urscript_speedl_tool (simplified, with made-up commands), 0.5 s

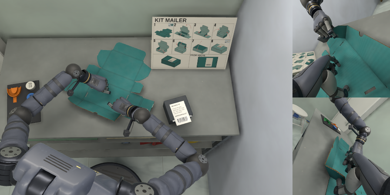R -126 1266 425, -13 96 23, -85 -23 47, 29, tips 17 16 107, 16 77 107, 6 43 74, -10 40 66, -21 39 60. L -225 1302 552, 9 97 21, -92 0 39, 43, tips 15 -7 119, 14 -86 119, 6 -44 74, -10 -40 66, -21 -39 60. Base. Camera 1314, 1 93 36, 100 -1 0

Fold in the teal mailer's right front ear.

right: speedl(in_tool([0.018, 0.092, 0.027, 0.08, -0.30, -0.12]), a=5)
right: rq_move(181)
right: set_thumb([0.000, 0.000, 0.000])
right: set_index([0.000, 0.000, 0.000])
right: set_middle([0.000, 0.000, 0.000])
right: set_ring([0.000, 0.000, 0.000])
right: set_little([0.000, 0.000, 0.000])
left: speedl(in_tool([0.000, 0.000, 0.000, 0.00, 0.00, 0.00]), a=5)
left: rq_move(147)
left: set_thumb([-0.002, 0.000, -0.001])
left: set_index([0.002, -0.001, 0.000])
left: set_middle([0.000, 0.000, 0.000])
left: set_ring([0.000, 0.000, 0.000])
left: set_little([0.000, 0.000, 0.000])
set_base([0.000, 0.000, 0.000])
